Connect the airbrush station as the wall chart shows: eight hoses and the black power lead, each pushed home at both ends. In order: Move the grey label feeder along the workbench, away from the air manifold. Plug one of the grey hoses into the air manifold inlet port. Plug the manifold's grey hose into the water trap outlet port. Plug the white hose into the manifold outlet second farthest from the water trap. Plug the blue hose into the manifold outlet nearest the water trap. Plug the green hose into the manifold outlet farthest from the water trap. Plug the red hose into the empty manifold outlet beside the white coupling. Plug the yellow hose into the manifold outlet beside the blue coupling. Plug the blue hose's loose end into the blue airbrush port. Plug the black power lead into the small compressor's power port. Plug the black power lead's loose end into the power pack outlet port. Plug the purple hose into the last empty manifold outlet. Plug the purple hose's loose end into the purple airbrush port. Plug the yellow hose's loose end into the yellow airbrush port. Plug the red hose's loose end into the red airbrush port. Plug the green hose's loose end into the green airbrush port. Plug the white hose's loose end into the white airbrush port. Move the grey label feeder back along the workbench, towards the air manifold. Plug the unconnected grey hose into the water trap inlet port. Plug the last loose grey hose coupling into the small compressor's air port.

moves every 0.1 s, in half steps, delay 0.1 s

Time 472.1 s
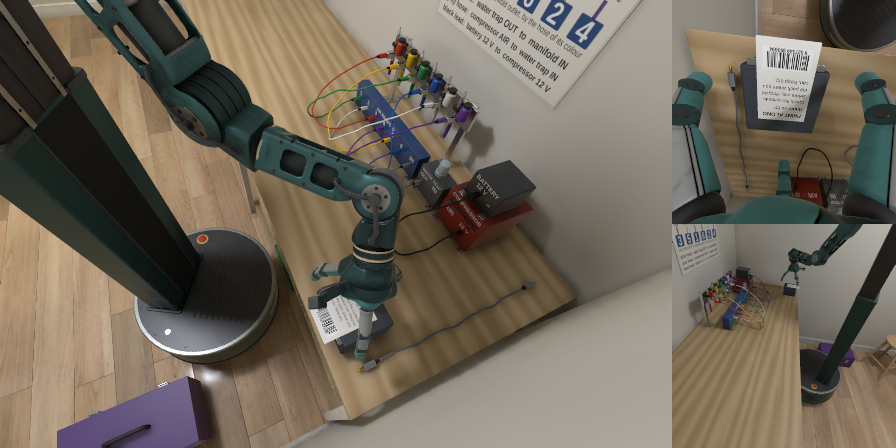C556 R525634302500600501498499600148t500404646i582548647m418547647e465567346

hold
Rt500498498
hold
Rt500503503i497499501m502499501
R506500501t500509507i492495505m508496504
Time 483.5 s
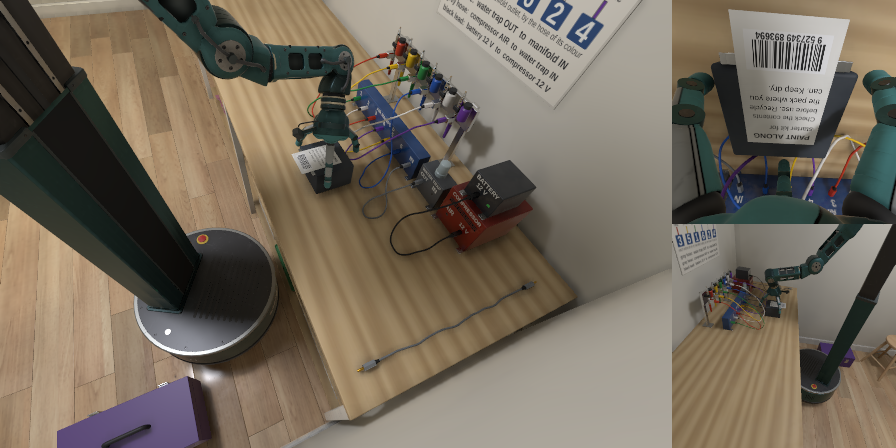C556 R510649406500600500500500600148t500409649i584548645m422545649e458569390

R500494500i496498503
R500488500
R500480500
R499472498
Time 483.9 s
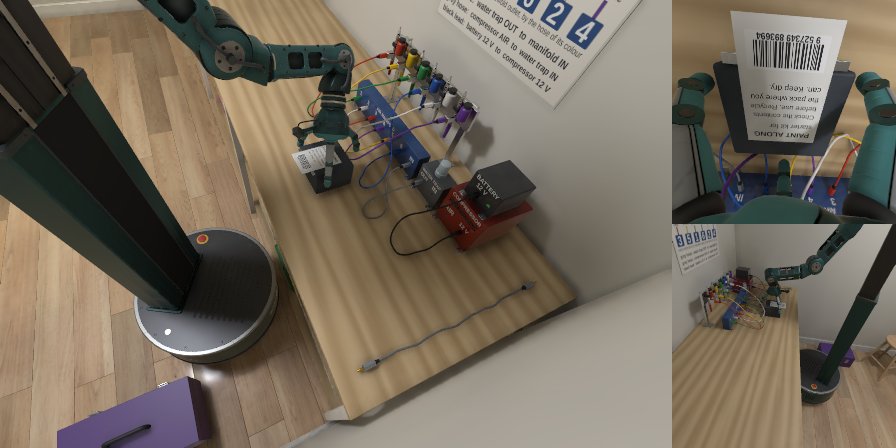C556 R510648407500600500500500600148t500410649i579546648m422545649e458569390

R500464500
R500458500
R500456500
R499466498
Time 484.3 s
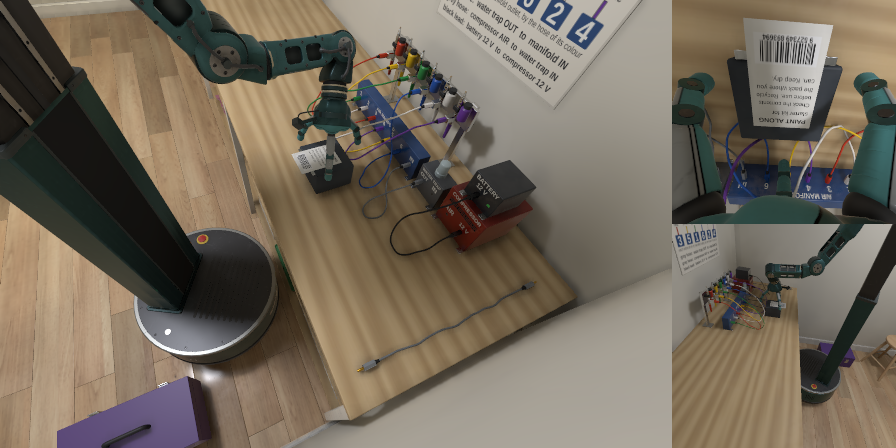C556 R510641407500600500500500600148t500410649i579545649m422545649e456571388

R500482500
hold
hold
hold
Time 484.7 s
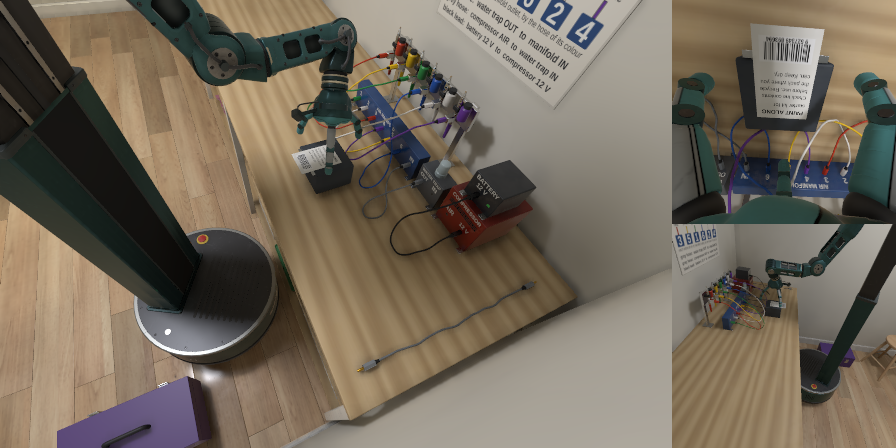C556 R510636406500600500500500600148t500410649i579545649m422545649e455571388

Ri499500500
Rt500502501i498499501m501499501
Rt500504502i497498502m503498502
Rt500505503i496498503m504498503
Rt500504503i496498503m504498503
hold
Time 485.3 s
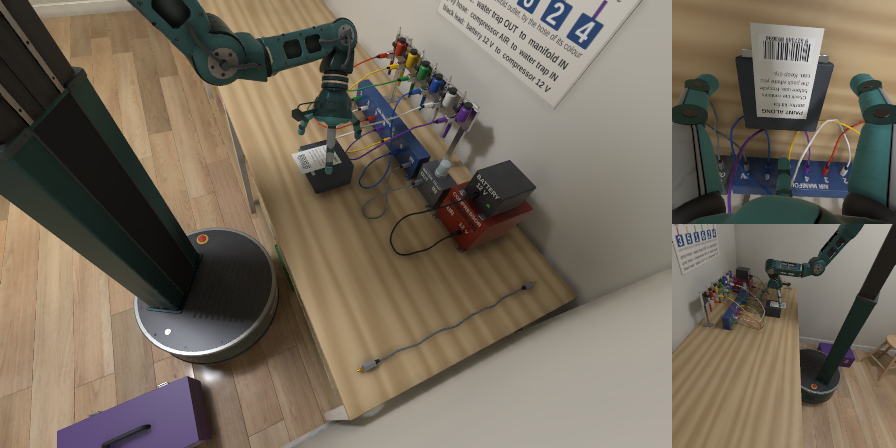C556 R510636406500600500500500600148t500414651i575544651m425543651e455571388

hold
hold
hold
R513484503505498496500t500505500i495497500m504497500
R527468504508498491500t500511500i491495500m509495500
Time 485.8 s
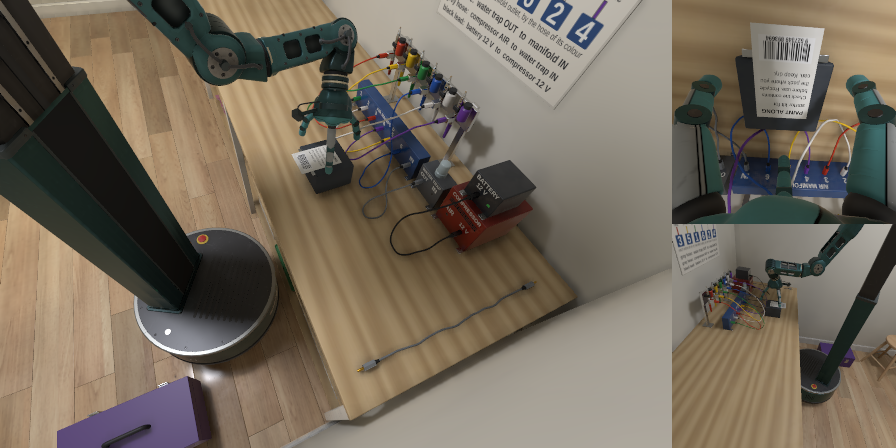C556 R510636407500600500500500600148t500416653i573542653m427542653e455571388

R543454496513502484500t500511500i490494500m510494500
R556446483519510482500t500509499i491495499m509495499
R567442456528526480500t500506500i491495500m509495500
R574444432536540478500t500505500i490494500m510494500
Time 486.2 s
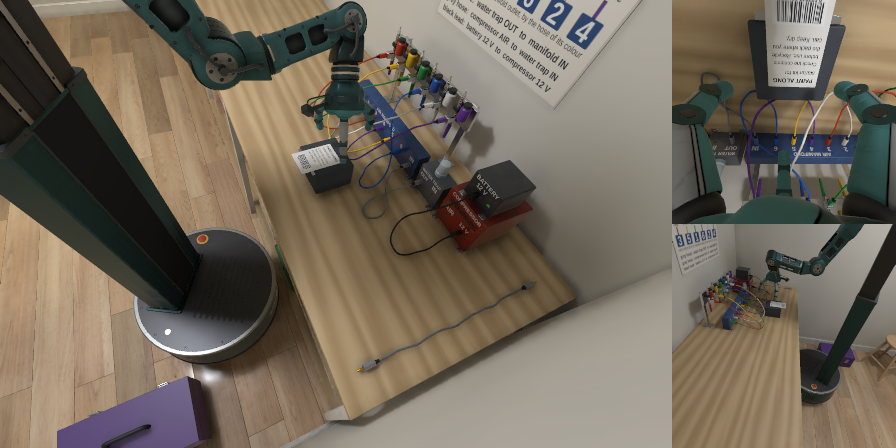C556 R520626405512599511504488599124t500429653i560535653m440535652e456572385

R569452413539550478500t500506500i490494500m511494500
R562458405538554480500t500507500i490494500m510494500
R554460402537556482500t500508500i490494500m510494500
R553458403536558484500t500508500i490494500m510494500
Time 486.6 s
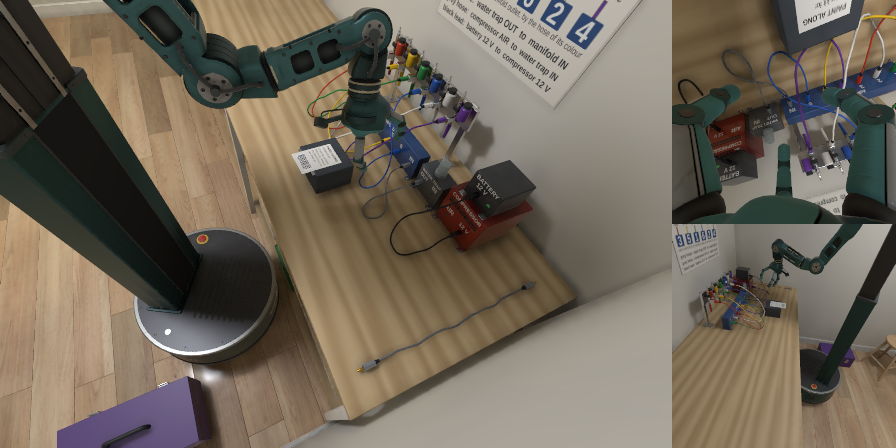C556 R535616387534589529534459585100t500437653i548528653m452528653e458572374

R550458403534558485500t500508500i490494500m510494500
R548460404535558487500t500509500i490494500m510494500
R544464405537560488500t500509500i490494500m510494500
R541464407536560491500t500510500i489494500m511494500
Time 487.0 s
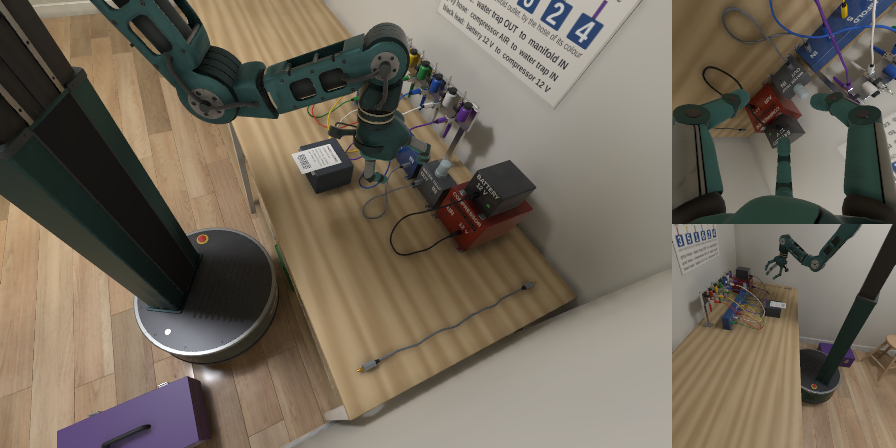C556 R546607367556576532558436550074t500448653i536521653m464521653e461572363

R541466407535558492500t500512500i489494500m511494500
R541466407536558494500t500512500i489494500m511494500
R542468406537558495500t500513500i495497500m505497500
R544468408537558495500t500513500i495497500m505497500
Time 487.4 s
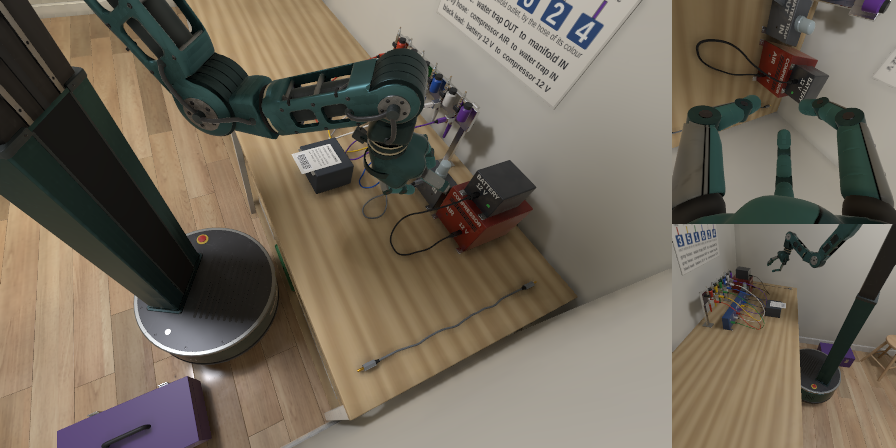C556 R555599347572566523567426504045t500462653i524514653m476514653e465569354

R545468407539558497500t500510500i499499500m501499500
R542466406540558496500t500510496i485491494m515491494
R537466406540556496500t500503500i499499500m501499500
R531468408542556497500t500506498i494497497m506497497
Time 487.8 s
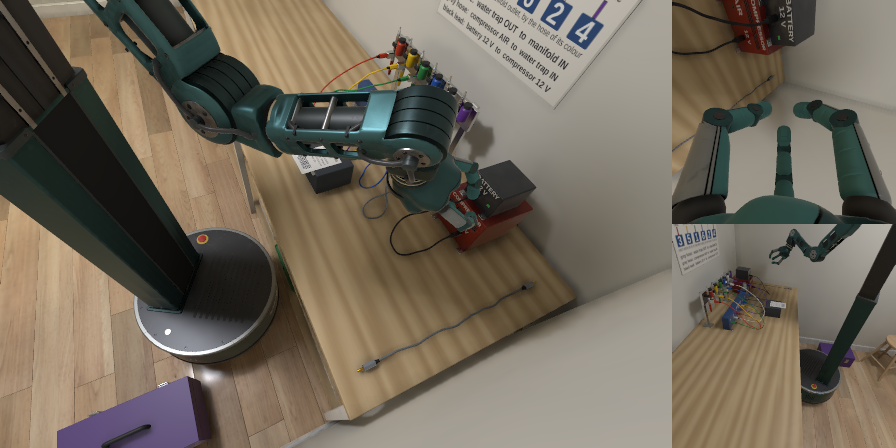C556 R565592327580559509556430456023t500476651i515509651m485509650e470563343

R526470414540552498500t500514495i486492492m514492492
R521472421536546499500t500500501i504502502m496502502
R515476433531538500500i508505504
R511480444527532499500
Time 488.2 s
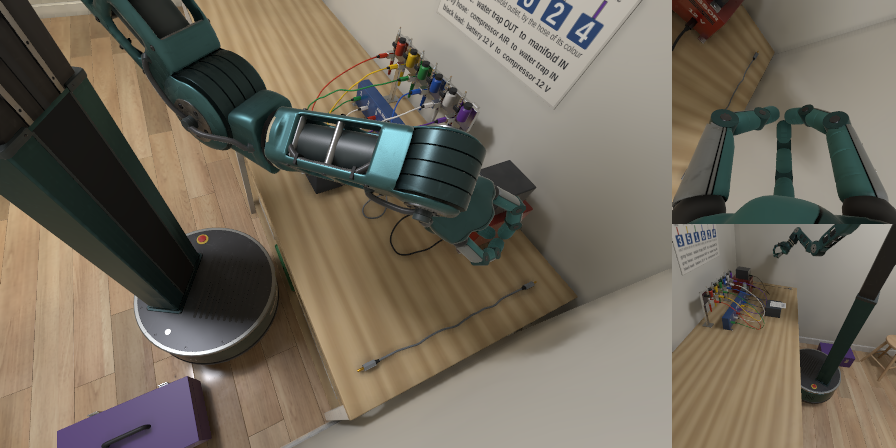C556 R570586309581558495533447422014t500482650i512507649m488507649e474556333

R508484460522526498500
R504488471516518500500m498501500
R502494483508510501500
R501498494
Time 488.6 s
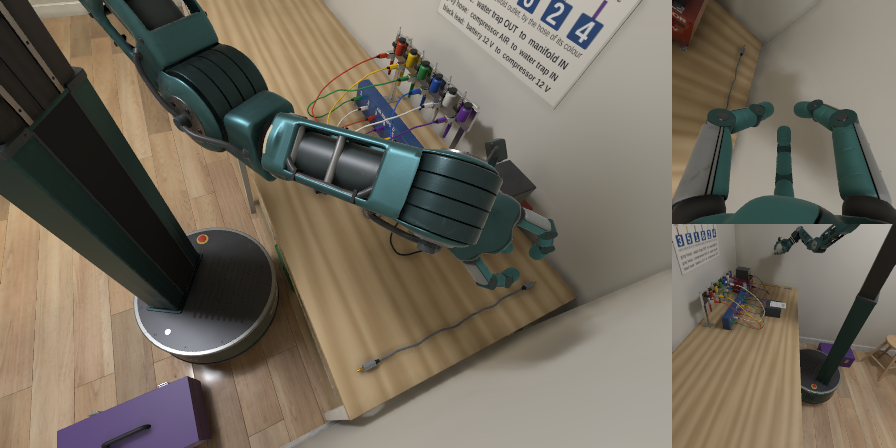C556 R572583301580559491519459411029t500477653i520511652m480511653e475551328

hold
hold
hold
R500504500
R500512500e500514500
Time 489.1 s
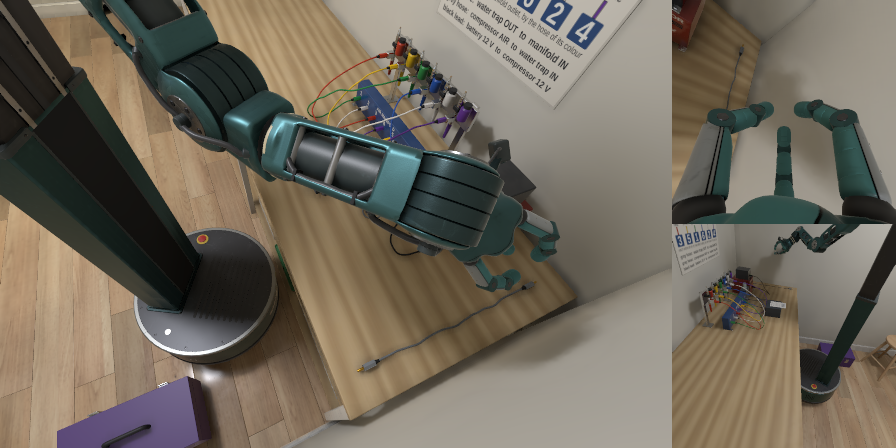C556 R572583301580559490519460410029t500477653i520511652m480511652e475551328

R500522500e500526500
R500532500e500534500
R500538500e500538500
R500546500e498544501
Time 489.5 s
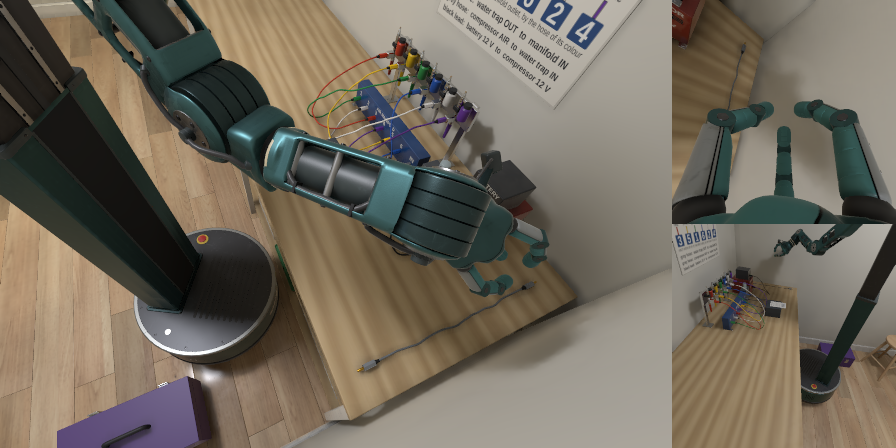C556 R572589301580559490519460410029t500477653i520511653m480511652e475555328

R500552500e498546501
R500554500e498546501
R500548500e500544500
R500544500e500544500
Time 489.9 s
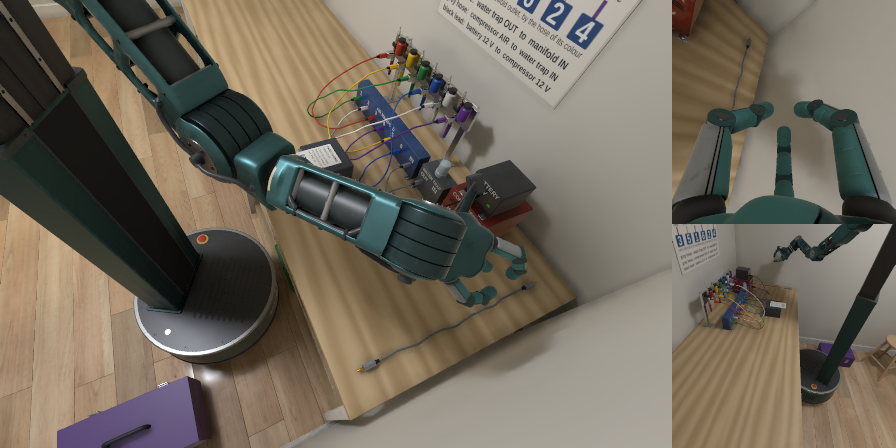C556 R572600301580559490519460410029t500477653i520511653m480511652e475565328

R500544500e500544500
R498544501e500544500
R498542501e500542500
R500540500e500542500
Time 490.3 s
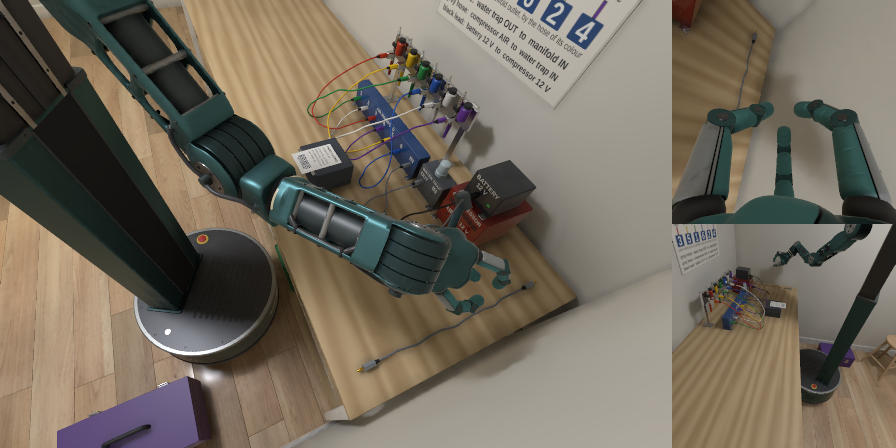C556 R572609301580559490519460410029t500477653i520511653m480511652e475574328

R500544500e500544500
R500542500e500544500
R500544500e500544500
R500542500e500544500
